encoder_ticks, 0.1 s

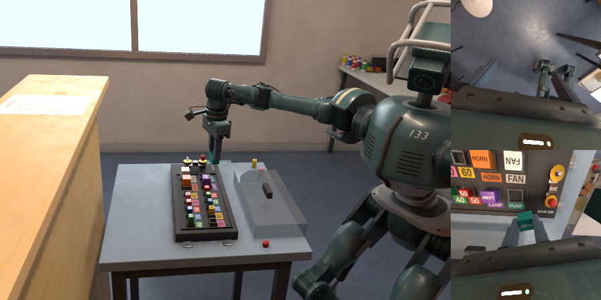R joints 86 64 -70 93 -91 107 36, 463 -378 103, 0 0 -100, -13 -99 0, 27. L joints -11 126 26 92 126 -99 17, 392 408 261, 0 0 -100, 0 -100 0, 110. Torso joints 254. Base. Camera 1067 557 620, -52 -75 -41, -84 54 6
3027,2778,1253,3111,1017,3261,2462,27,1917,3477,2348,3090,3477,920,2236,110,254,0,0,2048

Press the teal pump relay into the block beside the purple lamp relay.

3030,2714,1246,3026,990,3256,2545,1,1917,3477,2348,3090,3477,920,2236,110,254,0,0,2048
